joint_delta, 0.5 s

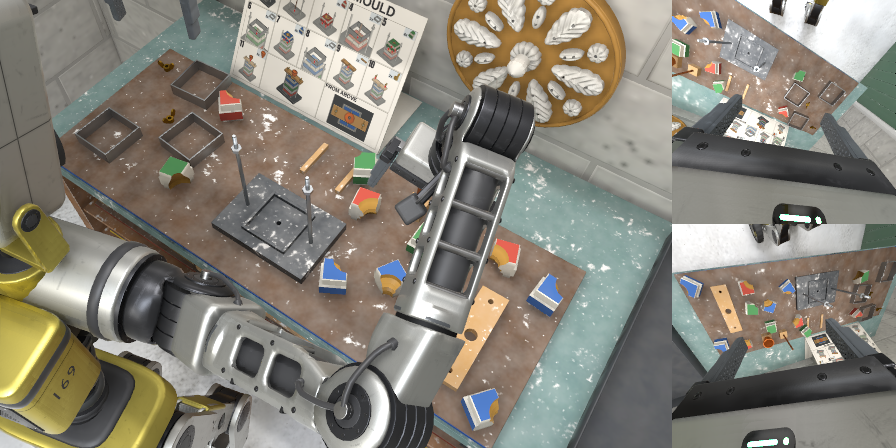R joints 37 123 -11 95 -41 107 -167, 253 -442 1265, 15 28 -95, 13 94 30, 110. L joints 150 -3 -125 55 -23 103 -133, 404 -8 1312, 0 0 -100, 0 100 0, 110. Torso joints 435. Base. Camera -193 -488 1893, 51 18 -84, 33 -94 0

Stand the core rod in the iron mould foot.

R727350271595459435521500 L500500500502500499500500 B500500500
